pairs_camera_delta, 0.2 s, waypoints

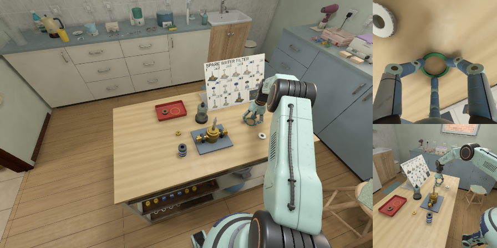R 404 -25 970, 0 63 78, -54 -65 53, 49, tips 0 -31 146, 29 17 146, -29 16 147. Base. Camera 1553, 0 -63 -77

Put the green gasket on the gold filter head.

position x=-1 y=-5 z=-6 grip=-15 thumb thumb_x=+0 thumb_y=+9 thumb_z=-3 index index_x=-14 index_y=-8 index_z=-5 middle middle_x=+13 middle_y=-7 middle_z=-5 | base forward=+0 left=+0 turn_left=+0.0
